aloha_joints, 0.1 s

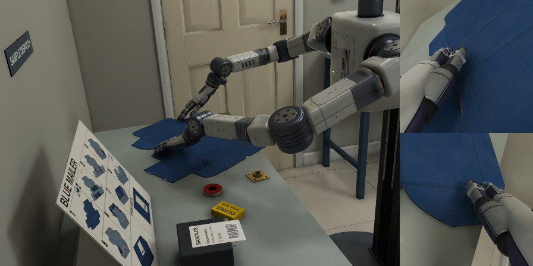R joints 29 68 -36 100 59 -58 22, 539 -412 797, -9 0 -100, 99 6 -9, 30, tips 55 104 74, 26 143 96, 4 154 101, -18 145 97, -40 122 85. L joints 67 12 -82 64 68 -38 2, 659 -75 774, 9 -11 -99, -62 77 -14, 30, tips 55 -104 75, 27 -143 95, 3 -154 101, -17 -146 94, -40 -123 86. Torso joints 628. Base. Camera 688 1268 1440, -7 -92 -39, -99 11 -9
[1.172, 0.206, -1.437, 1.121, 1.179, -0.663, 0.027, 0.31, 0.055, -0.104, 0.075, 0.027, -0.143, 0.095, 0.003, -0.154, 0.101, -0.017, -0.146, 0.094, -0.040, -0.123, 0.086, 0.498, 1.192, -0.621, 1.748, 1.037, -1.014, 0.381, 0.31, 0.055, 0.104, 0.074, 0.026, 0.143, 0.096, 0.004, 0.154, 0.101, -0.018, 0.145, 0.097, -0.040, 0.122, 0.085, 0.628, 0.000, 0.000, 0.000]

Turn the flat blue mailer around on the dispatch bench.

[1.191, 0.263, -1.455, 1.252, 1.133, -0.762, 0.129, 0.30, 0.055, -0.104, 0.075, 0.026, -0.142, 0.098, 0.005, -0.152, 0.103, -0.017, -0.145, 0.097, -0.040, -0.123, 0.086, 0.569, 1.095, -0.635, 1.629, 1.017, -1.012, 0.291, 0.31, 0.055, 0.104, 0.074, 0.026, 0.144, 0.096, 0.004, 0.154, 0.102, -0.018, 0.145, 0.098, -0.040, 0.123, 0.084, 0.628, 0.000, 0.000, 0.000]
